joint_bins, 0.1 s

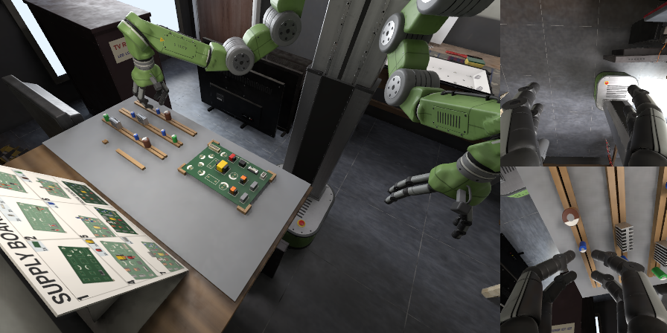R joints 38 4 43 68 115 142 98, 427 -516 67, -4 -17 -99, 97 -25 0, 23, tips 19 -20 147, 18 19 146, -18 19 146, -18 -19 147. L joints 32 -37 87 66 69 -158 126, 370 378 118, 0 0 -100, 0 -100 0, 126, tips 18 74 147, 18 -74 147, -18 -74 147, -18 74 147. Torso joints 764. Base. Camera 844 175 579, -56 -33 -76, -57 82 5

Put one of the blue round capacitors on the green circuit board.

128 128 126 129 129 126 129 46 128 128 128 128 128 128 128 128 128 128 128 128 128 128 128 128 128 128 128 255 128 128 128 128 128 128 128 128 128 128 128 128 128 128 128 128
